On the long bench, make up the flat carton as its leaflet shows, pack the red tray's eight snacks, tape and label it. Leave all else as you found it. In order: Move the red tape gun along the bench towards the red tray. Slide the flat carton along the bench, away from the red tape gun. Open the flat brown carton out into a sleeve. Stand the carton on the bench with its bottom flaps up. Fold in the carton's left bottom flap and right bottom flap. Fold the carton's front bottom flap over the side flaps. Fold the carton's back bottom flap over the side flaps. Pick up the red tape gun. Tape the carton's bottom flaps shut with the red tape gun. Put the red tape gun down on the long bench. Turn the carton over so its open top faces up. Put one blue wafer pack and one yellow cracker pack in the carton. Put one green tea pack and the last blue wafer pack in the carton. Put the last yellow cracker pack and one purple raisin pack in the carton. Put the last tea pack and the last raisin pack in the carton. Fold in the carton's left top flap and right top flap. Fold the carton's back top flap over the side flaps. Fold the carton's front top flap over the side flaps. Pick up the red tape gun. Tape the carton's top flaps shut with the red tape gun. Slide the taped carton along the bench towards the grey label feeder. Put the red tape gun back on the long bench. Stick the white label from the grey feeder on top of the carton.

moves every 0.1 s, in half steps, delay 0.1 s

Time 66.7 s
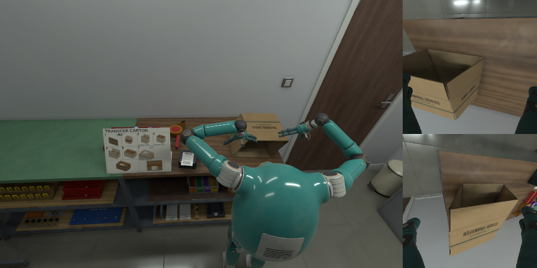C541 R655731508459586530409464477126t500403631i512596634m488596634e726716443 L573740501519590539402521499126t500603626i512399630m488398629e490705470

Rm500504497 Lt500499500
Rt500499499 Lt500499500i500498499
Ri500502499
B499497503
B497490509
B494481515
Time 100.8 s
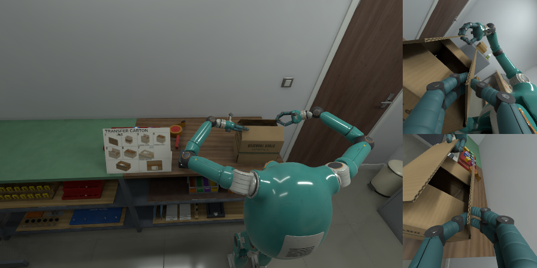C541 R640718535420552529487437577000t500492645i512508646m488507646e735700463 L580719510598522500515435426000t500507645i512493646m488493646e491724444

hold
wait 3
L502504501
L502506501
hold
hold
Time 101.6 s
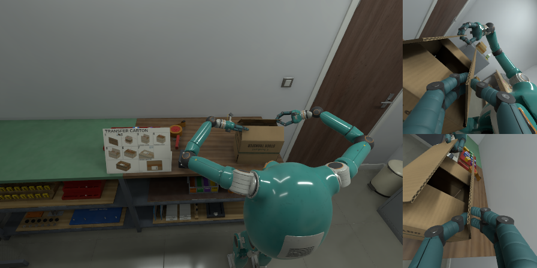C541 R640718535420552529488438577000t500492645i512508646m488507646e735700463 L580719510598522499514435425000t500507645i512493646m488493646e491724445

Rt500514493i500487495m500488495 Lt500485493i500509496m500512495
Rt500505498i500495498m500496498 Lt500495498i500503499m500504498
Rt500499500i500501500m500501500 Lt500501500i500499500m500499500
Rt500498500i500502500m500502500 Lt500502500i500498500m500498500
Rt500497500i500503500m500503500 Lt500503500i500497500m500497500
Rt500496500i500504500m500504500 Lt500504500i500496500m500496500
Rt500488500i500513500m500513500 Lt500513500i500488500m500488500
R500500500t500483500i500521499m500522499 Lt500521499i500483500m500483500
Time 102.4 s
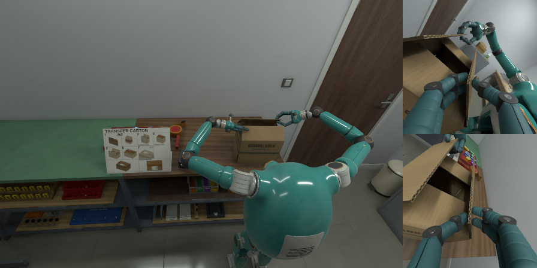C541 R640719536420552529487438577006t500488645i512512646m488511647e735700463 L580719510598522499514435426006t500512645i512489646m488489646e491724445

Ri500521499m500515500 Lt500517499
Rt500492500i500509500 Lt500507500
Ri500500501m500501500
Ri500496501
L498500499
